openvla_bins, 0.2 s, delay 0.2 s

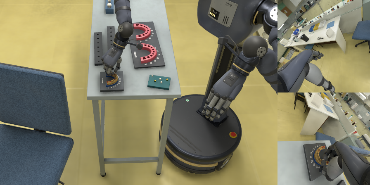R -121 -91 1588, -3 66 75, -64 57 -52, 0, tips 18 36 106, 19 54 108, 7 43 71, -10 41 63, -22 39 57. L 260 37 1103, -3 66 75, 73 -50 47, 96, tips 15 12 123, 21 -106 124, 4 -106 125, -13 -107 122, -28 -104 102. Base. Camera 1178, 3 -66 -75

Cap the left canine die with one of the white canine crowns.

128 130 129 128 128 128 0 128 128 128 128 128 128 128 128 128 128 128 128 128 128 128 128 128 128 128 128 128 255 128 128 128 128 128 128 128 128 128 128 128 128 128 128 128 128 128 128
